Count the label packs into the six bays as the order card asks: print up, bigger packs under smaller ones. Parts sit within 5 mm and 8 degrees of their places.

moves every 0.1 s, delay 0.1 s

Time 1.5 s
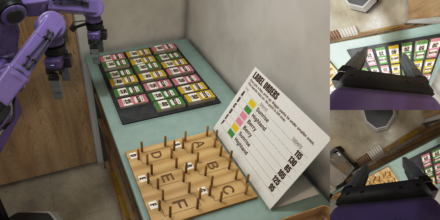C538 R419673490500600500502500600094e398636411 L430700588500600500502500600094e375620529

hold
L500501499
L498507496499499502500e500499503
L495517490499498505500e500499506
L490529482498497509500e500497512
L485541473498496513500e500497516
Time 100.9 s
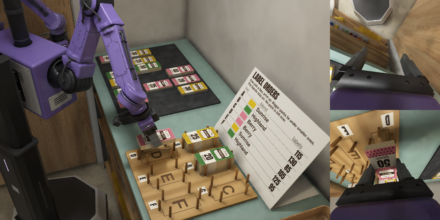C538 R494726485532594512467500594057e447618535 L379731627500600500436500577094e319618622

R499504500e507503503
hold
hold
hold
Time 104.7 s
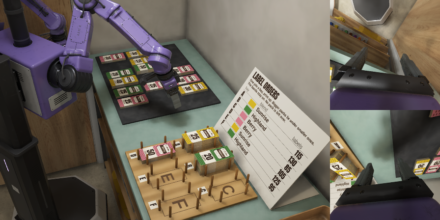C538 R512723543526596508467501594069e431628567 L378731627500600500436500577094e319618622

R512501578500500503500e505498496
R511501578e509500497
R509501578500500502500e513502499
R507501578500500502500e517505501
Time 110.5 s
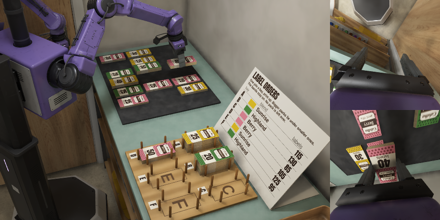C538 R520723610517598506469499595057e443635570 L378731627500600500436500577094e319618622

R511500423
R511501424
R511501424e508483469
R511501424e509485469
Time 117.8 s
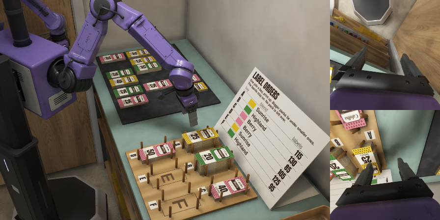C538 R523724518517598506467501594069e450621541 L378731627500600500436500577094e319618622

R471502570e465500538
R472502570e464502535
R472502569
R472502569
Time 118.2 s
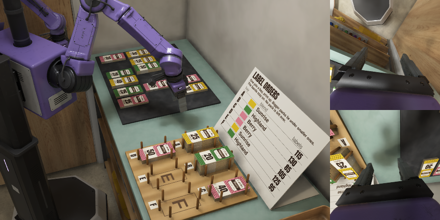C538 R516724538517598505467501594069e441621550 L378731627500600500436500577094e319618622

R471502569
R471502570
R471502570e470503513
R471503570e477500503
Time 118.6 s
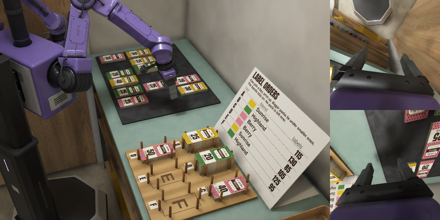C538 R506725562517598505467501594069e427623561 L378731627500600500436500577094e319618622

R472503570e486497496
R472505570e492497496
R473509568e500499499
R474516565e508501502
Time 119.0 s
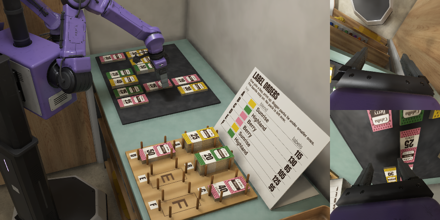C538 R497726584517598505467501594069e422623561 L378731627500600500436500577094e319618622

R478521555e515504504
R485524539e520504504
R491522522e519504503
R496516510e514502501
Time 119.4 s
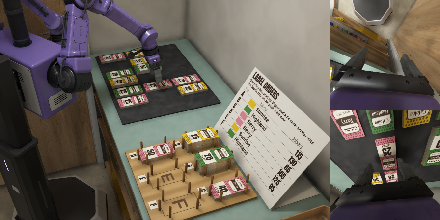C538 R491733598517598505467501594069e427624563 L378731627500600500436500577094e319618622

R498509504
hold
hold
hold
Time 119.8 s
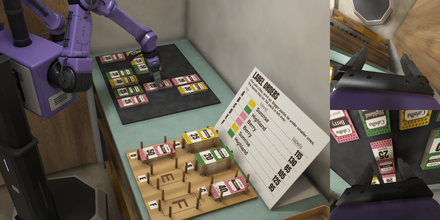C538 R491735599516598506467500594069e429625563 L378731627500600500436500577094e319618622

hold
R500507500
R500513500
R500519500
R501520500
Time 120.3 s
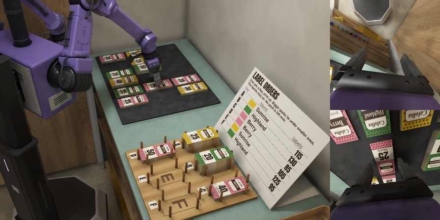C538 R491738599516598506467500594069e431626564 L378731627500600500436500577094e319618622

R500519500
R500516500
R500512500
R500508500
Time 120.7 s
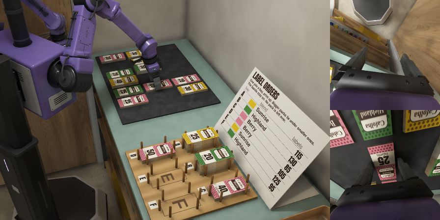C538 R491743599516598506467500594069e433627566 L378731627500600500436500577094e319618622

hold
hold
hold
R500500500500500500460
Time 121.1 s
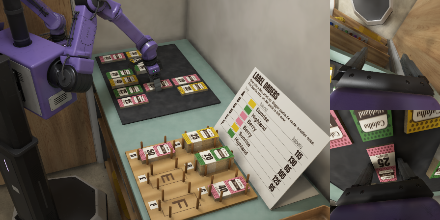C538 R491745599516598506467500594069e434628566 L378731627500600500436500577094e319618622

R500500500500500500460
R500500500500500500460
R500500500500500500490
R500498500500500500490
R500490500500500500490
R500479499
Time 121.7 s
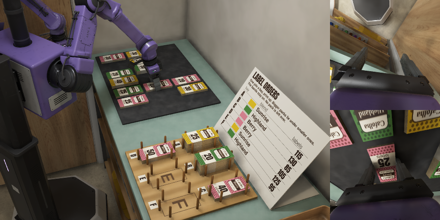C538 R491744599516598506467500594057e434628566 L378731627500600500436500577094e319618622

R502463493
R505453484
R512451469
R518458455
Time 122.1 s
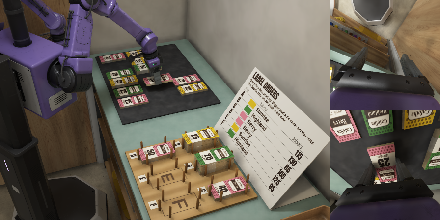C538 R492731596517598506466500594057e429622559 L378731627500600500436500577094e319618622

R523470443
R526481436
R527491433
R527496431
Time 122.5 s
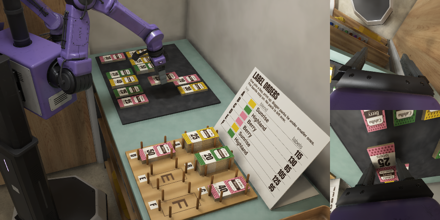C538 R500723577516598507466499594057e431617546 L378731627500600500436500577094e319618622

R527500431
R527501430e517497476
R527502430e516500486
R527501430e515503495
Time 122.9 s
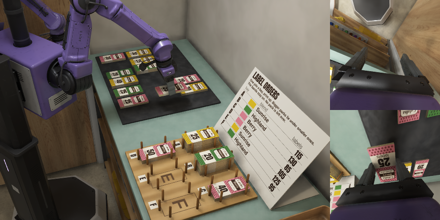C538 R509723555516598507466499594057e437616537 L378731627500600500436500577094e319618622

R528501431e518505499
R528501431e522507501
R528501430e526509502
R528501430e530511502
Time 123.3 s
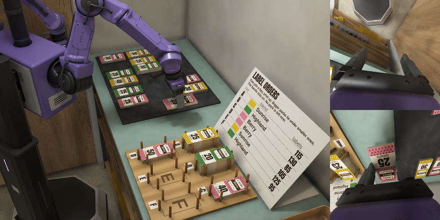C538 R517724533516598507466499594057e443617536 L378731627500600500436500577094e319618622

R528500430e533514502
R528500430e535515494
R528500430e537516488
R528500430e537517481
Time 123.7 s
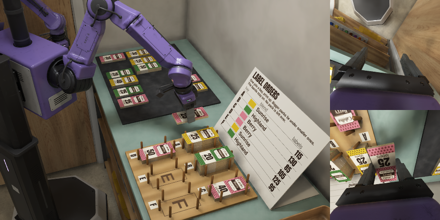C538 R526724511516598507466499594057e454622534 L378731627500600500436500577094e319618622

R527500430e535518473
R527501430e535521471
R527501431e534524469
R527501431e532526466
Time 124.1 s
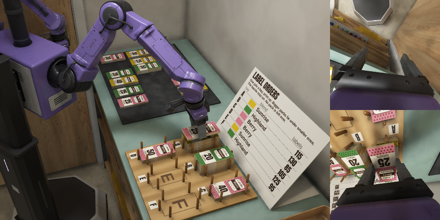C538 R534724492516598507466499594057e462626528 L378731627500600500436500577094e319618622

R528500431e530529461
R528501430e530534461
R528501430e528538458
R527502431e527544458
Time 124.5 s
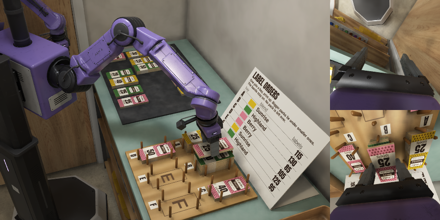C538 R544724467516599507466499594057e475638513 L378731627500600500436500577094e319618622

R526504435e522548456
R523506441e517550456
R518508454
R513509468
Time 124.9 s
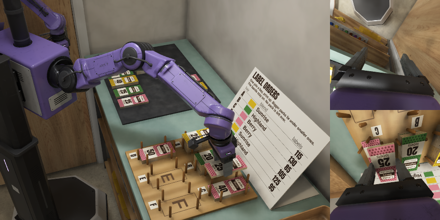C538 R551726448516599507466499594057e481653499 L379731627500600500436500577094e319618622

R507508483e505523486
R503506493e505513497
R501503498
hold
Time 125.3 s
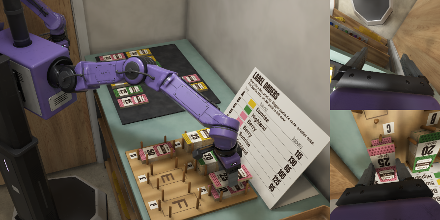C538 R553728444516598506466500594057e482659496 L378731627500600500436500577094e319618622

R500501500
hold
hold
hold
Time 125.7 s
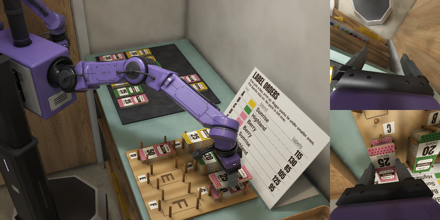C538 R553728443516598506466500594057e483659496 L378731627500600500436500577094e319618622

R500502501
R500506501
R500512501
R500517500
R499520500
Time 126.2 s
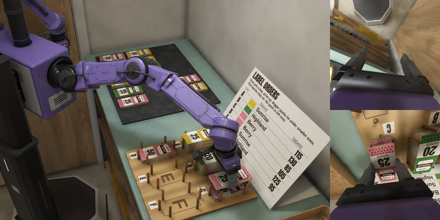C538 R553731444517598506467500594057e483661496 L378731627500600500436500577094e319618622

R499520500
R499518500
R499516500
R500511500
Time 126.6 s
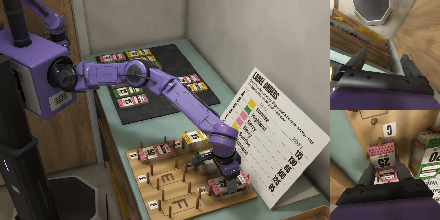C538 R553737444516598506467500594057e484663495 L378731627500600500436500577094e319618622

R500507500500500500512
hold
R500499500
R500490501
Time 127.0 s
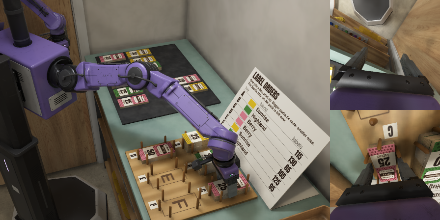C538 R553739444516598506466500594069e484664495 L378731627500600500436500577094e319618622

R499480503
R498467513
R495459526
R492461543
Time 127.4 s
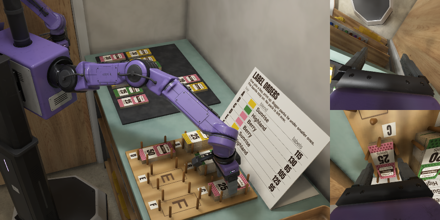C538 R553735444516598506467500594069e483661496 L379731627500600500436500577094e319618622

R489470557e492456552
R488482567
R487491572
R487497573
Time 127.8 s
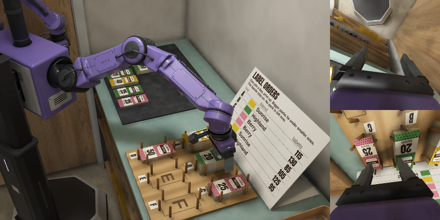C538 R550724463517598506467501594069e480644515 L378731627500600500436500577094e319618622

R487500574
R486501574e482482553
R486501574e480486552
R486501573e479489550
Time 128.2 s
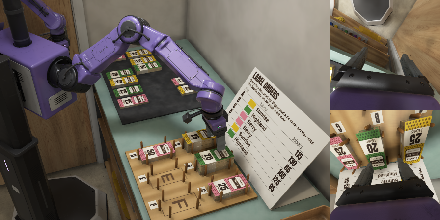C538 R546723486517598506467501594069e474637533 L378731627500600500436500577094e319618622

R487502573e477491547
R487502574
R487502574
R487501573
